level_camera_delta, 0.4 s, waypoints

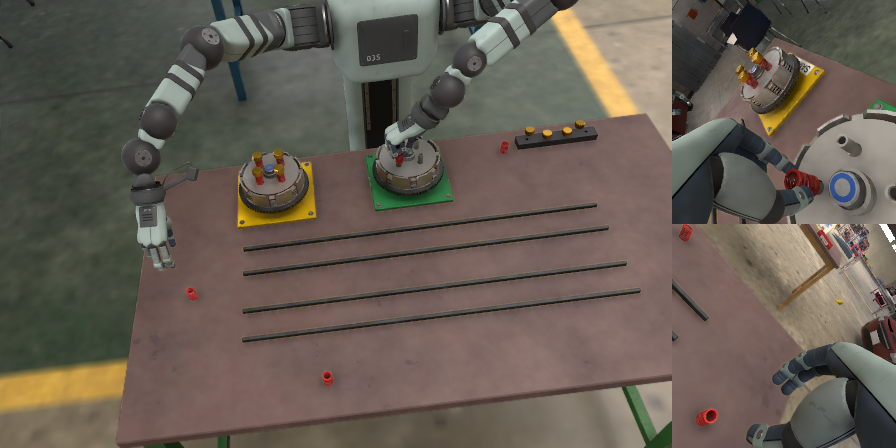R -413 895 671, 0 100 0, 4 0 -100, 40, tips 13 13 105, 20 65 105, 5 65 105, -9 34 56. L 63 936 953, -1 100 1, 99 1 10, 7, tips 13 -25 104, 13 -51 106, 6 -38 52, -8 -36 47. Base. Camera 1052, -7 78 63, 100 9 0

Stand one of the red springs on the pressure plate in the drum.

R500500500500500500500t500500500i500500500m500500500r500500499 L500510500500500500493t501489497i502512496m500500501r500500500 B500500500
